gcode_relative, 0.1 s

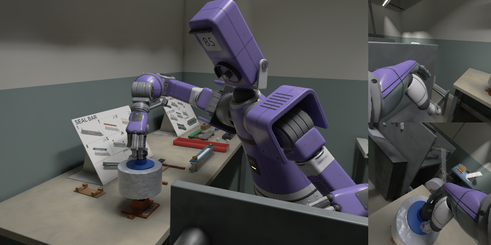R 411 -128 209, 0 -1 -100, 46 89 -1, 54, tips 15 12 124, 23 81 125, 6 81 126, -10 40 66. L 199 403 214, 37 -59 -72, -93 -28 -24, 81, tips 15 1 124, 24 -95 126, 6 -95 125, -10 -40 66. Base. Camera 646 804 533, -38 -90 -22, -92 38 2

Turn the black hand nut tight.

T1 G91 G1 X0.3 Y-0.2 Z0.2 A0.2 B0.1 C11.3 S52.9
T1 M100 (thumb) 0.0 1.4 0.0
T1 M100 (index) 0.0 -1.5 0.0
T1 M100 (middle) 0.0 -1.4 0.0
